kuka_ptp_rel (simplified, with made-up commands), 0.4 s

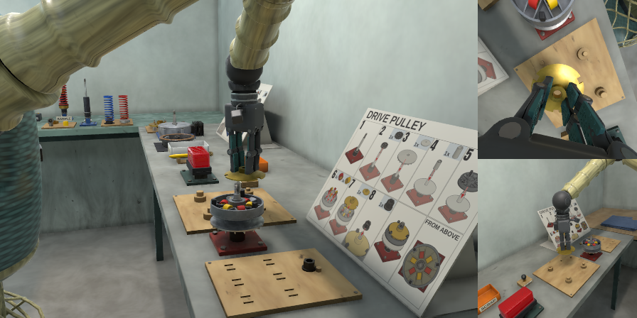R joints 126 32 52 117 -69 -64 -140, 641 -81 930, 1 -1 -100, -48 87 -1, 27. Torso joints 561. Camera 122 -948 1186, 49 84 -23, 87 -50 0

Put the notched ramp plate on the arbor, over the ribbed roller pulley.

PTP_REL {A1 5.88, A2 9.26, A3 -2.10, A4 7.69, A5 -0.43, A6 -3.07, A7 -1.56}
GRIP(17.4)
